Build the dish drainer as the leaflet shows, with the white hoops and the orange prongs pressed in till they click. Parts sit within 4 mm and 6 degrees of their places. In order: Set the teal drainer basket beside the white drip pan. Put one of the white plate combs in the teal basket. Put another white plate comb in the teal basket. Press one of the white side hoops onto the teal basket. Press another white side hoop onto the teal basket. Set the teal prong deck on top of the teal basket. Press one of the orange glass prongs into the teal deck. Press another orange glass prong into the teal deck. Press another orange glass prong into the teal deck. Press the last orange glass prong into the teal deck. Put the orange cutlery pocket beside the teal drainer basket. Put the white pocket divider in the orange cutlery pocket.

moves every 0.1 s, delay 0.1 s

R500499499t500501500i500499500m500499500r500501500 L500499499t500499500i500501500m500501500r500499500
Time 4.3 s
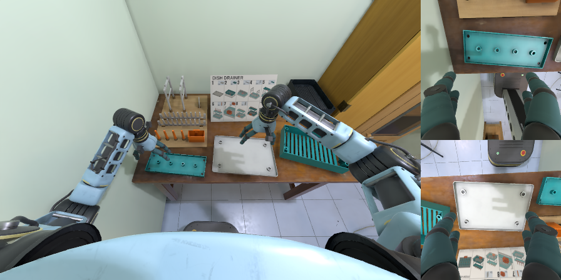C555 R550626339500600500400500503112t519434631i519566631m481566631r481434631e600577281 L435637326500600500600500496112t519566631i519434631m481434631r481566631e407607259

R506503498t500512500i500488500m500488500r500512500 L505500500t500488500i500512500m500512500r500488500e500499504
R514508497500501500500 L513502503t500488500i500512500m500512500r500488500e499496509
R528516494t500511499i500489499m500489499r500511499 L526505506500501500500t500489500i500511500m500511500r500489500e500493517
R540524493500502500500t500511499i500490499m500490499r500510499 L540508509t500489500i500511500m500511500r500489500e502490525
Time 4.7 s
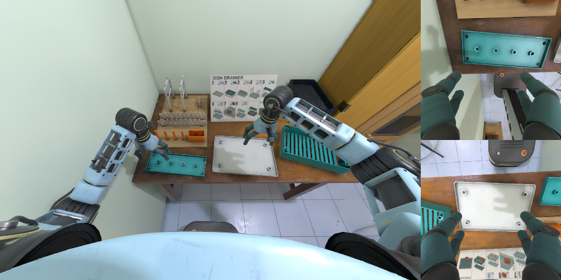C555 R552628338500600500400500504094t519445631i519556632m481556632r481444632e601577280 L437638326500600500600500496095t519555631i519444631m481444631r481556631e407606260

R551530491500503500500t500512500i500489500m500489500r500511500 L550510512500502500500t500489500i500511500m500511500r500489500e511492530
R557534490500504500500t500513500i500488500m500488500r500512500 L557511514501502500500t500489500i500511500m500511500r500489500e525498531
R560535489500505500500t500513500i500488500m500488500r500512500 L562512515501503499500t500489500i500511500m500511500r500489500e537502529
R560536489501505500500t500512500i500488500m500488500r500512500 L564512515501503499500t500489500i500511500m500511500r500489500e544503527
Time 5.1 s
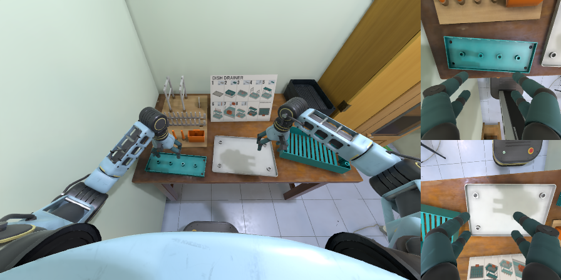C555 R569638336500600500400500507067t519460631i519543631m481543631r481457631e608577272 L453641331499600499600501494069t519542631i519456631m481456631r481544631e410604269

R558534490501505499500t500512500i500488500m500488500r500512500 L564512515501503499500t500489500i500511500m500511500r500489500e547500526
R553531491501505499500t500512500i500488500m500488500r500512500 L564512516501504499500t500488500i500512500m500512500r500488500
R544526492t500505500i500488500m500488500r500512500 L564512516501504499500t500489500i500512500m500512500r500488500
R535520493500503500500t500505500i500495500m500495500r500505500 L564513516501504499500t500494500i500511500m500511500r500493500
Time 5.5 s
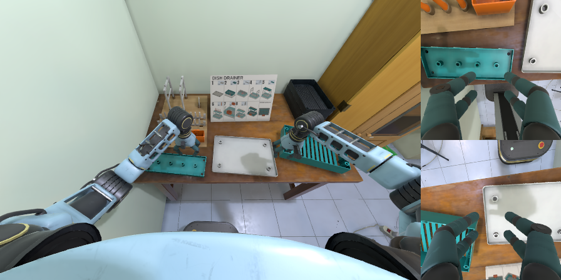C555 R587650333500600500401500513039t519475631i519529631m481529631r481471631e613576264 L474646336500600499600500491042t519528632i519469632m481469632r481531632e424604277

R522513495i500495500m500495500r500505500 L564513515501503499500t500496499i500506499m500506499r500494499
R512506497t500505499i500494498m500494498r500506498 L563512515501503500500t500495499i500505499m500505499r500494499
Rt500512496i500482494m500482494r500518494 L561511515501503499500t500499500i500502500m500502500r500496500
Rt500504499i500493498m500493498r500507498 L558511514501503499500i500501500m500501500r500498500
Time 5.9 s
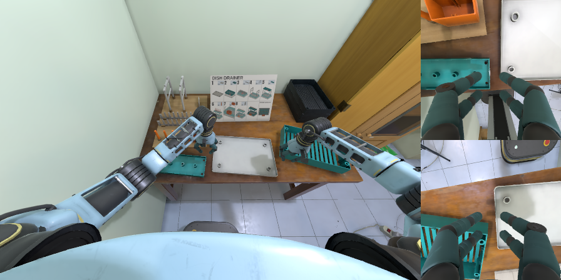C555 R595654331499600500401499515026t519480630i519522630m481522630r481478630e614576261 L495650342499600499599501487027t519521631i519478631m481478631r481523631e442601284

Rt500496502i500503502m500503502r500497502 L550509512501503499500
Rt500493502i500508503m500508503r500492503 L541507509
L527504505
L515502502501501499500
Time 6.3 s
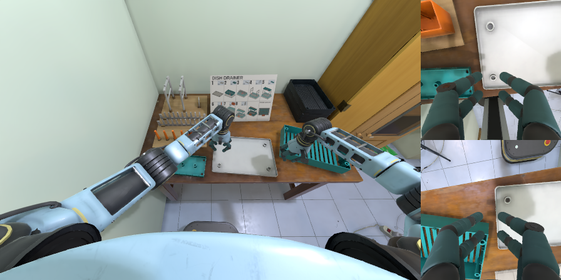C555 R595654331499600500401500515025t519479631i519520631m481520631r481480631e614576260 L512654346499600499599500484027t519522631i519478631m481478631r481522631e459591289

hold
hold
hold
hold
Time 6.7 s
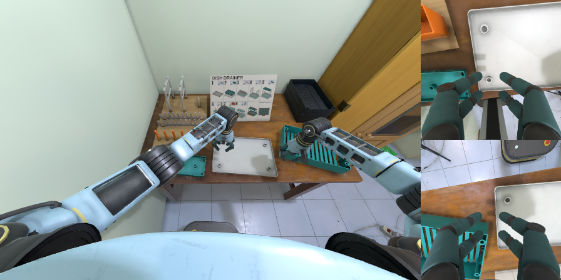C555 R595654331500600500401500515027t519478631i519522631m481522631r481479631e614576261 L514654347500600500599500484027t519522631i519478631m481478631r481522631e464588289

hold
R499499499
R498498499 L498499497
R498498498 L497498497
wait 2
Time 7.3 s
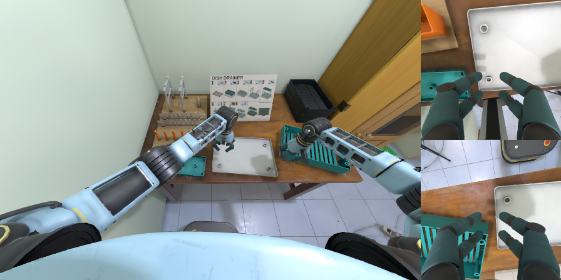C555 R594654331499600500401499515027t519478631i519522631m481522631r481478631e614576261 L514654346500600500599500484027t519522631i519478631m481478631r481522631e463589289

R499499499
hold
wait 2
Le498495505
Le495493508
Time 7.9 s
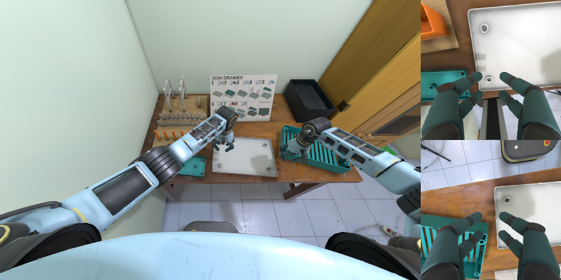C555 R594654331499600500401499515027t519478631i519522631m481522631r481478631e614576260 L514654346500600500599500484027t519522631i519478631m481478631r481522631e463589289

Le494491510
hold
hold
hold
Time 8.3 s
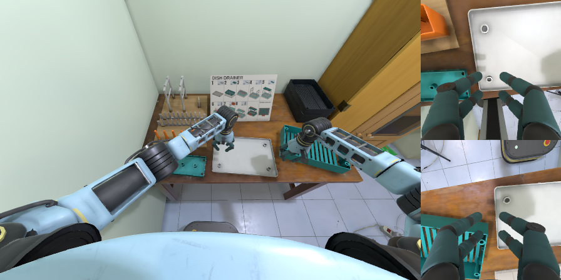C555 R594654331499600500401499515027t519478631i519522631m481522631r481478631e614576260 L514654346500600500599500484028t519522631i519478631m481478631r481522631e461587291

L499499498
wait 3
B501499500
B503494499
B506486497
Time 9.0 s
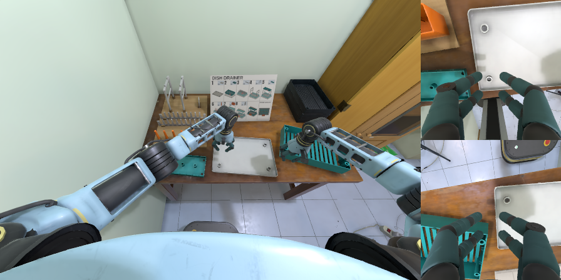C555 R595654331500600500401500515027t519478631i519522631m481522631r481478631e615576261 L514654346500600500599500484028t519522631i519478631m481478631r481522631e461587292

B509477495
B513469493
R502501500500500500500 B516463492
B519457491
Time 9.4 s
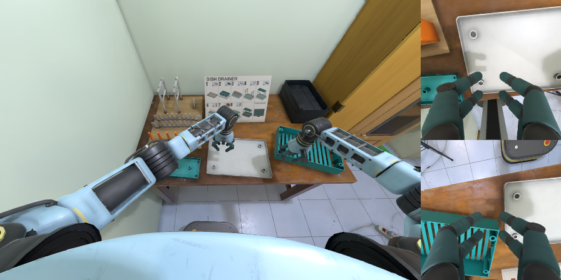C555 R595654331500600500401500515027t519478631i519522631m481522631r481478631e616576261 L515654346501600500599499484028t519522631i519478631m481478631r481522631e462587292

B521451490
B522447489
B523444488
B524442487
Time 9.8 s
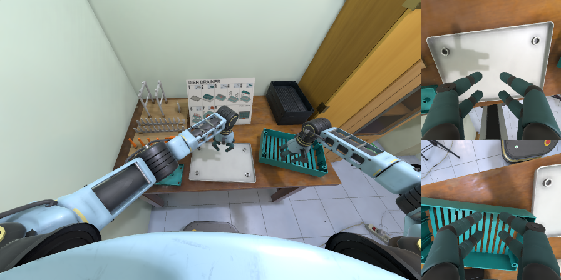C555 R595654331500600500401500515027t519478631i519522631m481522631r481478631e615576261 L515654346500600500599500484028t519522631i519478631m481478631r481522631e462587292

R500499498 B525442487
B525442488
B524444488
B522447489
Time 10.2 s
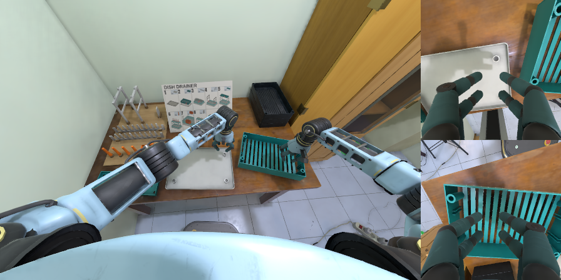C555 R594654331500600500401500515027t519478631i519522631m481522631r481478631e614576260 L514654346500600500599500484028t519522631i519478631m481478631r481522631e461587292

B521451490
B519456491
B516463492
B513470493
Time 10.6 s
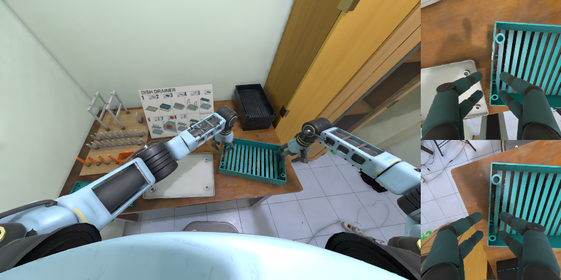C555 R594654331500600500401500515027t519478631i519522631m481522631r481478631e614576260 L514654346500600500599500484028t519522631i519478631m481478631r481522631e460587291

B510477495
B507485497
B503493498
hold
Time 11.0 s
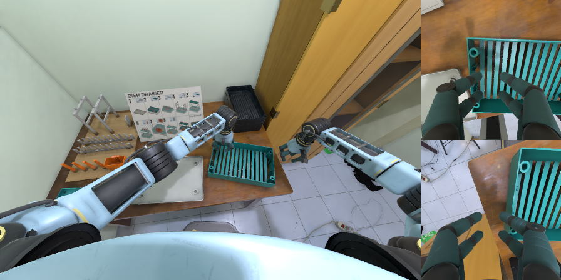C555 R594654331500600500401500515027t519478631i519522631m481522631r481478631e613576260 L513654346500600500599500484028t519522631i519478631m481478631r481522631e459587291

hold
hold
hold
hold
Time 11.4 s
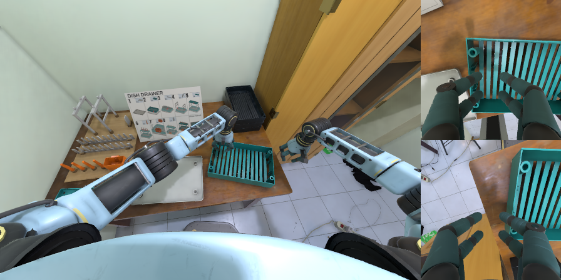C555 R595654331500600500401500515027t519478631i519522631m481522631r481478631e615576261 L514654346500600500599500484028t519522631i519478631m481478631r481522631e461587292

hold
hold
hold
R490499496500501500500 L489499496
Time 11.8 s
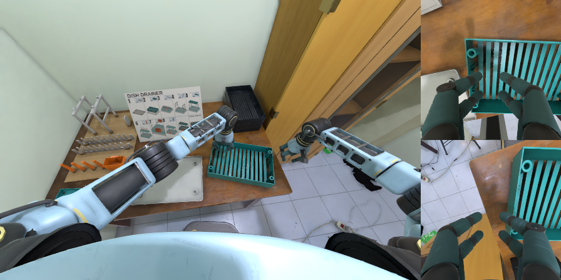C555 R594654331500600500401500515027t519478631i519522631m481522631r481478631e614576260 L514654346500600500599500484028t519522631i519478631m481478631r481522631e461587292

R481499493500502500500 L479500493500501500500
R470500490500502500500 L468501490500502500500
R464501488500503499500 L463502489500502500500
R466503489 L466504490
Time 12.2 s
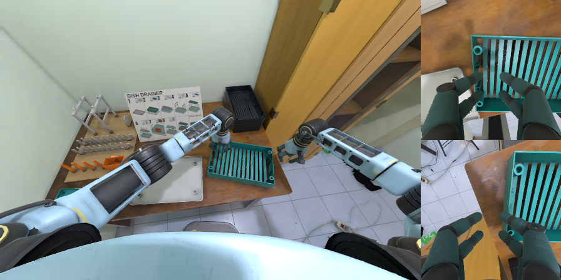C555 R590654330500600500401500517027t519478631i519522631m481522631r481478631e614576260 L509654345500600500598500483028t519522631i519478631m481478631r481522631e454591291

R472505491500502500500 L474506493500501500500
R483504495 L485505495
hold
hold
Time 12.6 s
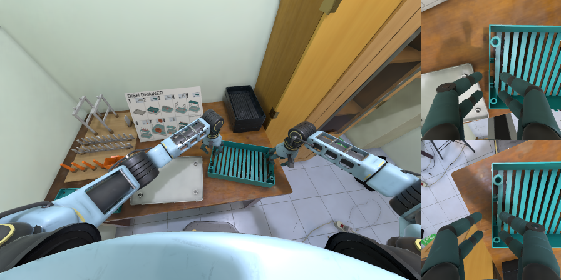C555 R581656327500600500402500519027t519478631i519522631m481522631r481478631e613579261 L500656342501600500598500481028t519522631i519478631m481478631r481522631e445596289

hold
L498499499
hold
R499504499t500504500i500495500m500495500r500505500 L499504499t500495500i500505500m500505500r500495500
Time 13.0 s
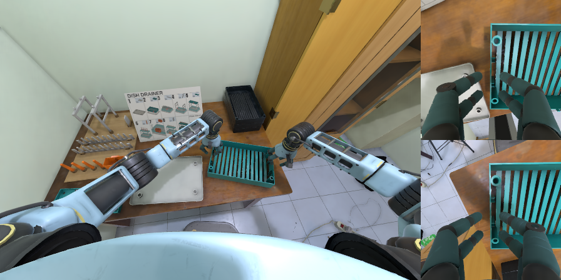C555 R580656327500600500402500519027t519478631i519522631m481522631r481478631e613579261 L499656342500600500598500481028t519522631i519478631m481478631r481522631e444596289

R500514499 L499514499
R500524498t500504500 L499524499t500494500i500505500m500505500r500495500
R500530498t500504500i500495500m500495500r500505500 L499530499t500494500i500505500m500505500r500495500
R499530498t500504500i500495500m500495500r500505500 L499530499500500500500t500494500i500505500m500505500r500495500
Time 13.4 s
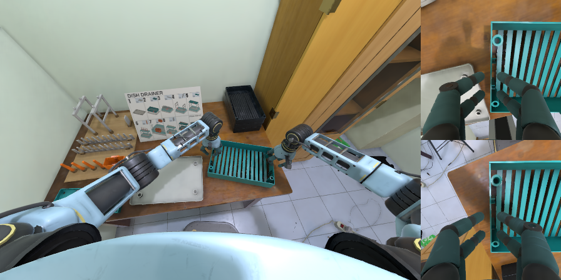C555 R580660327500600500402500519019t519482631i519517631m481517631r481483631e612580261 L500660342500600500598500481018t519517631i519482631m481482631r481518631e445597288

R499525498t500504500r500505500 L499525499t500494500i500505500m500505500r500495500
R499517499t500504500i500495500m500495500r500505500 L499517499t500494500i500505500m500505500r500495500
Rt500504500i500495500m500495500r500505500 Lt500494500i500505500m500505500r500495500
R499503499t500504500i500495500m500495500r500505500 Lt500498500i500505500m500505500r500495500
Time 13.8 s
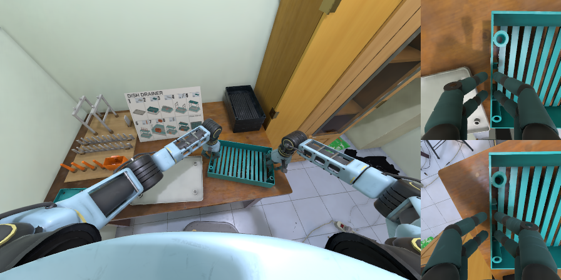C555 R580669326500600500402500519010t519487631i519512631m481512631r481488631e609584262 L499669342500600500598500481005t519510631i519488631m481488631r481512631e448597287

Rt500504500i500495500m500495500r500505500 Lt500500499i500505500m500505500r500495500
Rt500504500i500498500m500501500r500505500 Lt500499499i500501500m500501500
Rt500504500i500501500m500501500r500500499 Lt500484492i500520489m500520489r500480489
Rt500505497i500489495m500489495r500511495 L499500499t500471482i500536472m500536472r500463471
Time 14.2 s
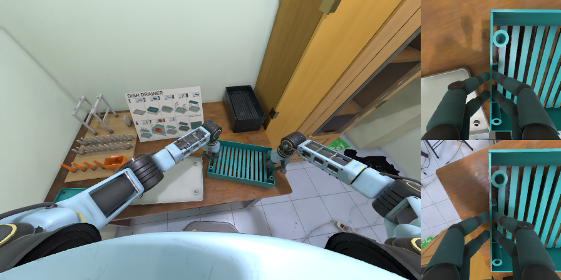C555 R580670327500600500402500519001t519491631i519508631m481509631r481492632e609584262 L499670342500600500598500481001t519509631i519492632m481492632r481508632e449597287

Rt500518489i500468479m500468479r500530480 Lt500465473i500545455m500545455r500456454
R499499499t500528479i500455460m500455460r500542462 Lr500457456
R499496499t500531476i500454454m500454454r500545455 L499496499t500467474
R499492499m500455455r500544455 L499493499
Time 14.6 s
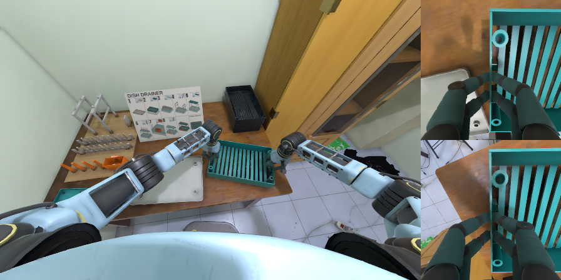C555 R580670326500600500402500519000t519494629i519507630m481507630r481494630e609584262 L499670342500600500598500481000t519505630i519493630m481494630r481505630e449597287

R499488499t500530477 L499488499500500500500
R498484499 L498484499
R495478499500499500500 L494478497e487498504
R489474499 L487474496500499500500
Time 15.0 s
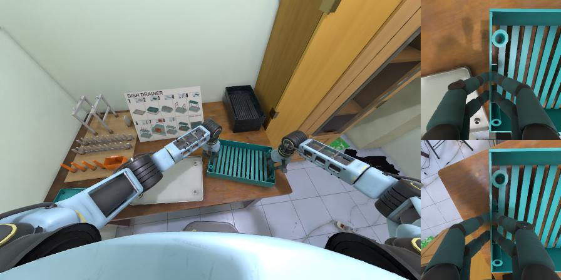C555 R580667326500600500402500519000t519494629i519506630m481506630r481495630e610583262 L499667342500600500598500481000t519505630i519493630m481494630r481505630e448597287

R474473498500498500500 L473474492500498500500
R459476496500497500500 L458477489500497500500
R446482495500496500500 L444483486500496500500
R438488495500496500500 L436488484500496500500
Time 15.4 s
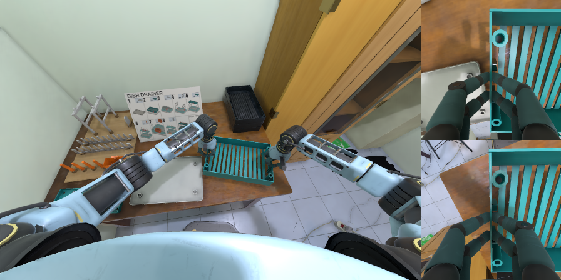C555 R573659326500600500402500517000t519494629i519506630m481506630r481495630e610582263 L492659340500600500598500482000t519505630i519493630m481494630r481505630e437599286

R434494496500495500500 L432493483499495500500
R433497496500495500500 L431497481499495500500e444500475
R433499495500495500500 L431499481499495500500e445496473
R432499495500495500500 L431500480500495500500e446493471
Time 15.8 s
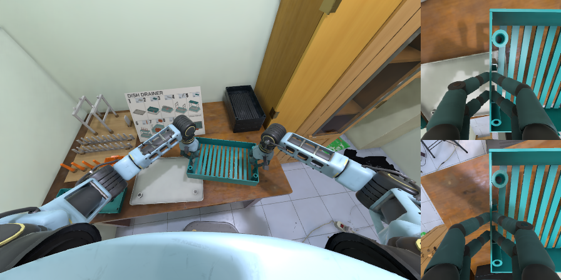C555 R552656325500600500401500512000t519494629i519506630m481506630r481494630e603587269 L471656335500600500599500487000t519505630i519493630m481494630r481505630e419601279

R432499495500494500500 L431500479500494500500e449490469
R432499494500494500500 L431500478500494500500e451486468
R433499493500494500500 L431500478499494500500t500468475i500544455e454481467
R433500493500494501500 L432500478499495501500e457477467
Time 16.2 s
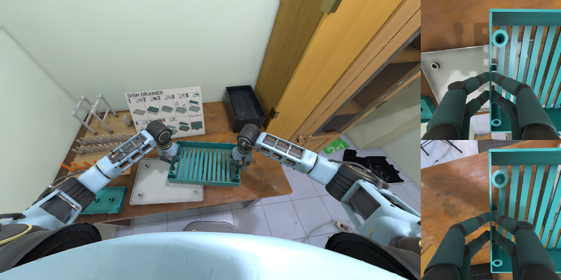C555 R530656324500600500400500506000t519494629i519506630m481506630r481494630e590592277 L449656329500600500600500494000t519505630i519493630m481494630r481505630e401598269

R433500491500495501500 L433499477500495501500e459473467
R434500490501495501500 L433499476500495501500e461468467
R435500488501495500500 L434499475500495500500e464464469
R437500487501496500500 L437500476500496500500e469461472
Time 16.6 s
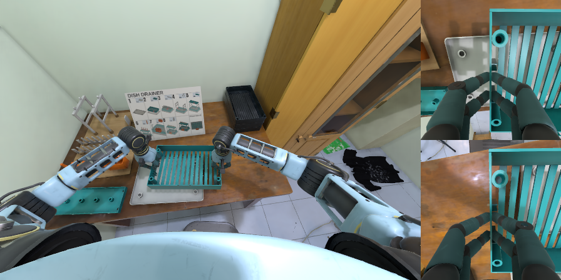C555 R508657322500600500400500500000t519494629i519506630m481506630r481494630e574596283 L426657322500600500600500500000t519505630i519493630m481494630r481505630e387589257

R445503487500497500500 L445503478500497500500e476464478
R455506488500497500500 L455506482500497501500e483471485
R470512492 L470511487
R483515495 L483514492
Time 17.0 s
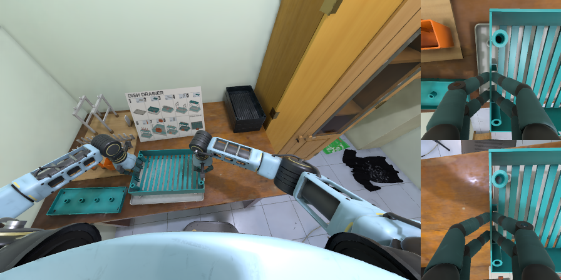C555 R489658318501600500400501496000t519494629i519506630m481506630r481494630e558596285 L407658315501600500600499504000t519505630i519493630m481494630r481505630e378578249

R494512497 L493511496
hold
L500501498
hold
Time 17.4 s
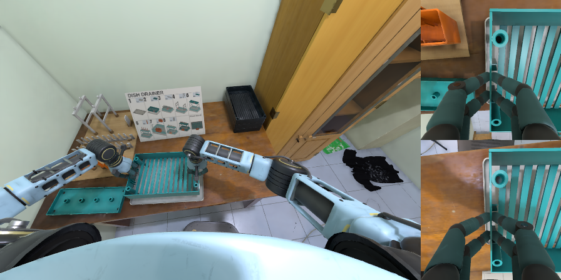C555 R484663317500600500400500495000t519494629i519506630m481506630r481494630e553597284 L403662313500600500600500505000t519505630i519494630m481494630r481505630e377577248

R501499499
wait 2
Lt500468476
R503499499 L502498500
hold
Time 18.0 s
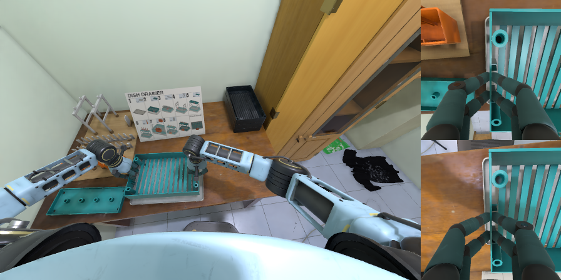C555 R484663317500600500400500495000t519494629i519506630m481506630r481495630e553597284 L402662313500600500600500505000t519505630i519493630m481494630r481505630e377577248

hold
hold
hold
R502504499t500529478i500455453 L501504499
R503509498 L502508499
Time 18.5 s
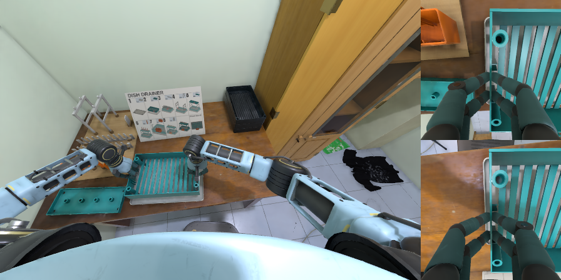C555 R484663317500600500400500495000t519494629i519506630m481506630r481494630e553597284 L403662313500600500600500505000t519505630i519494630m481494630r481505630e377577248

R503512498 L502512499
R502512499 L502512499
R501511499 L501511498
R501510499 L501509499
